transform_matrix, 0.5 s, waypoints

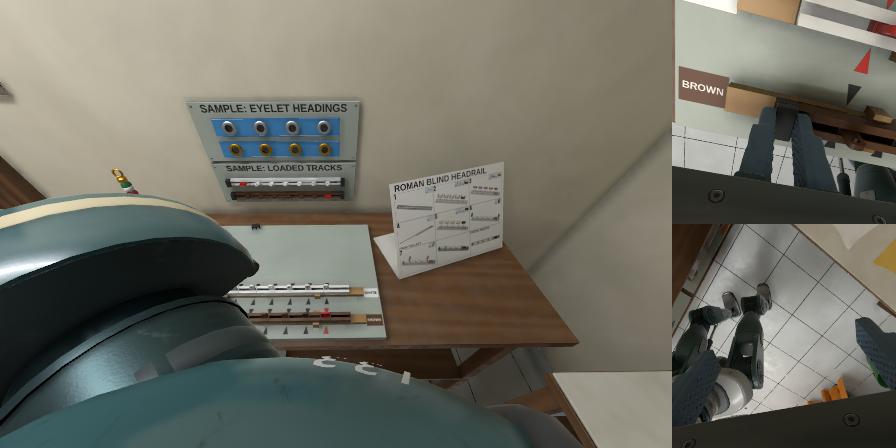R 267 -332 490, 0 0 -100, 0 -100 0, 110. L 38 519 61, 1 1 -100, 66 -75 0, 15. Base. Head 40 43. Camera 92 50 615, 56 47 -68, 64 -77 0
right matrix: 1.000 0.000 -0.001 0.267 0.000 -1.000 -0.002 -0.332 -0.001 0.002 -1.000 0.490; gripper: 0.110
left matrix: 0.754 0.657 0.006 0.038 0.657 -0.754 0.009 0.519 0.010 -0.003 -1.000 0.061; gripper: 0.015
base: 0.000 0.000 0.000
head: 0.697 0.749

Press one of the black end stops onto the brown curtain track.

right matrix: 1.000 0.000 -0.002 0.267 0.000 -1.000 -0.005 -0.329 -0.002 0.005 -1.000 0.491
left matrix: 0.754 0.657 0.006 0.038 0.657 -0.754 0.011 0.521 0.012 -0.004 -1.000 0.058; gripper: 0.007
head: 0.695 0.748
